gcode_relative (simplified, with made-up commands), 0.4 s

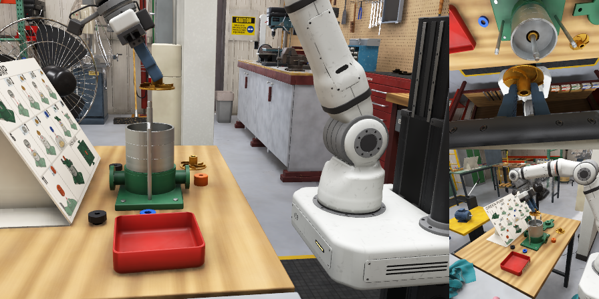R 521 33 255, -50 0 -87, 0 -100 0, 21. Camera 516 869 319, -16 -96 -25, -99 15 3

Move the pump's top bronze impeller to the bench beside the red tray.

G91 G1 X-40.1 Y69.8 Z-46.6 A0.0 B-0.1 C0.0 S0.0
